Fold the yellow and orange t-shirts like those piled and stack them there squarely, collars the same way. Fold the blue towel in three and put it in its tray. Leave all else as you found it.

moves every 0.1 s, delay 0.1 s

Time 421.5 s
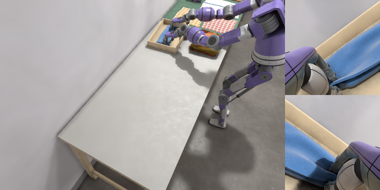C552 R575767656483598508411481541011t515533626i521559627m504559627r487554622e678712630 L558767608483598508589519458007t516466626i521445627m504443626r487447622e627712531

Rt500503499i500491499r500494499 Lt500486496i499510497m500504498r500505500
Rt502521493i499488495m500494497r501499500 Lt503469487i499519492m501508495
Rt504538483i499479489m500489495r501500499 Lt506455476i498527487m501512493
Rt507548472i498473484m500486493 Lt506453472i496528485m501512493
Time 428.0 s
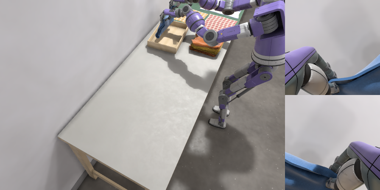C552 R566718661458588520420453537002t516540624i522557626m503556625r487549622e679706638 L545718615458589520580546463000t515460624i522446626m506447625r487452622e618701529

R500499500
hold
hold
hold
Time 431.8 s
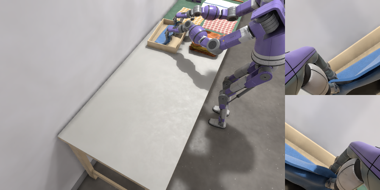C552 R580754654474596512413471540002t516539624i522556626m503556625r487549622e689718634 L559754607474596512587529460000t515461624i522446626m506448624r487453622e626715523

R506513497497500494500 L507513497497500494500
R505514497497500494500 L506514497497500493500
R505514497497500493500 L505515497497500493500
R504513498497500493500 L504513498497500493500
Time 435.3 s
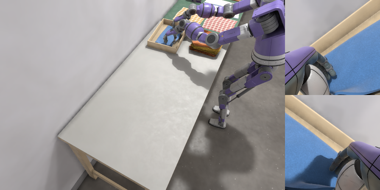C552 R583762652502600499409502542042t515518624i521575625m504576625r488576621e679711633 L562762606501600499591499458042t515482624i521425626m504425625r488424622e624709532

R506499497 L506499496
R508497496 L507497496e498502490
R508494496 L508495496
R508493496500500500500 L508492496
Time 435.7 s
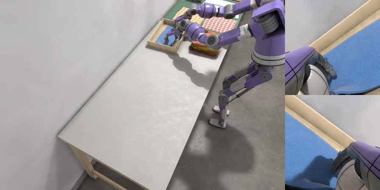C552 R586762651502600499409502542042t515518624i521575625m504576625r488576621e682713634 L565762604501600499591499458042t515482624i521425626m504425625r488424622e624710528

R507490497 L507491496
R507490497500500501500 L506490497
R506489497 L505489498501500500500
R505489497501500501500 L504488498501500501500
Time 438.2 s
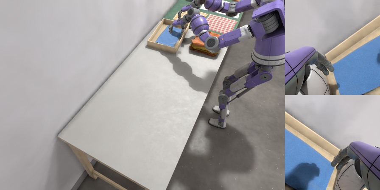C552 R595734647499600501409499542082t515498624i521596625m504595625r488595622e689711642 L573734599499600501590502457081t515501625i521405626m504406626r488405622e619707519

R513475498 L509476490500500502500i500492498r500492500
R514476499500501501500r500504500 L510476489501501502500r500494500e494494489
R515478499501500501500 L510478488i500497499
R516479498501500501500 L510479488500501501500
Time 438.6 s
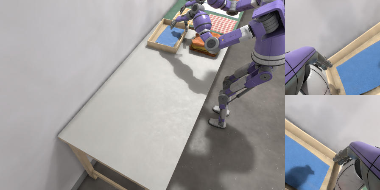C552 R601723647496600502410496544096t515488623i521606624m504606625r488607622e691710645 L577723595496600502590505456096t515512623i521397625m504394626r488394622e617705515

R517481498500501501500 L511481488500500501500
R518481499500501501500 L511481487501500501500
R519482499501500501500 L512482486501500501500
R520483499501500501500 L513483485500500501500
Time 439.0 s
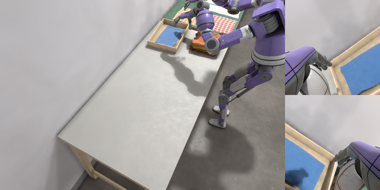C552 R608714646494600503411493544096t515488623i521606624m504606625r488607622e695710648 L581715589494600504589507456096t515512623i521394624m504393626r488393622e617705510

R521483499501500501500 L513484485500500501500
R522483499501500502500 L514484484500500502500
R523485499 L514484483501500502500
R524486499500500501500 L515485481
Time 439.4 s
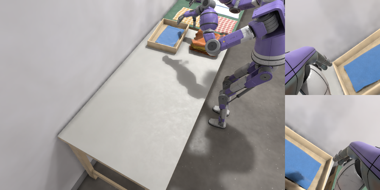C552 R618707646491599505411490544096t515488623i521606624m504606625r488607622e700709651 L587707582491599504589510456096t515512623i521394624m504393626r488393622e616704506

R525486499500500501500 L516486481500500501500
R526487500501500501500e519491514 L516487481500500501500e496491484
R525489499501500501500e523486518 L515489482500500501500e494486480
R522490499e522485517 L513491484500500501500e494485480
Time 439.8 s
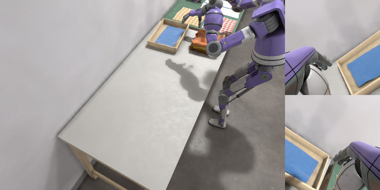C552 R629701645489599506411487544096t515488623i521606624m504606625r488607622e708706656 L594701574489599506589513456096t515512623i521394624m504393626r488393622e615701499

R518493500500500501500e519488513 L510493487e496488484
R512496500e513491509 L507495491500500500500e497492489
R506498500 Le498495494
L501500499500500500500
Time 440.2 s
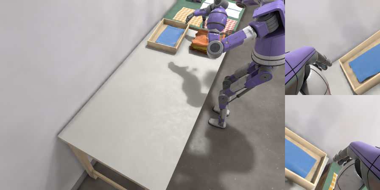C552 R636699645487599506411486544096t515488623i521606624m504606625r488607622e714702660 L598699569487599506589514456096t515512623i521394624m504393626r488393622e614697494

hold
hold
hold
hold
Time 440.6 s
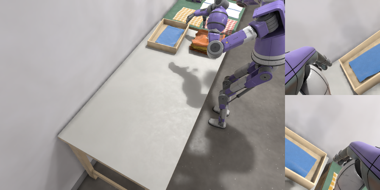C552 R636699645487599506411486544096t515488623i521606624m504606625r488607622e714702660 L598699569487599506589514456096t515512623i521394624m504393626r488393622e614697494

hold
hold
hold
hold
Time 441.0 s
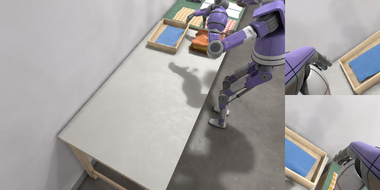C552 R636699645487599506411486544096t515488623i521606624m504606625r488607622e714702660 L598699569487599506589514456096t515512623i521394624m504393626r488393622e614697494

hold
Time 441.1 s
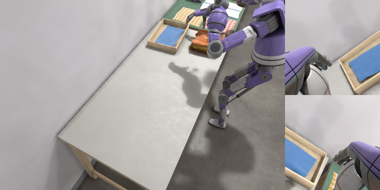C552 R636699645487599506411486544096t515488623i521606624m504606625r488607622e714702660 L598699569487599506589514456096t515512623i521394624m504393626r488393622e614697494

hold
hold
hold
hold
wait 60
done
